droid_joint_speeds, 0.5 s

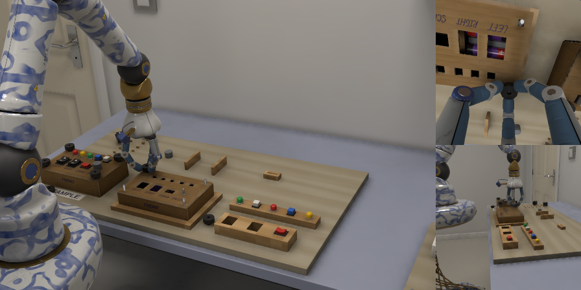R joints -1 23 -2 120 1 37 -71, 450 -3 83, 0 0 -100, 36 93 0, 19, tips 0 -17 146, 16 8 146, -15 9 146. Torso joints 534. Base. Camera -592 -832 766, 77 46 -44, 48 -87 -7

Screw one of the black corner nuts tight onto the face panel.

[-0.39, 0.03, -0.45, 0.00, 0.29, 0.01, 1.80, 0.97, 0.000, 0.010, -0.006, -0.012, -0.005, -0.008, 0.010, -0.008, -0.010, 0.000, 0.000, 0.000, 0.000]
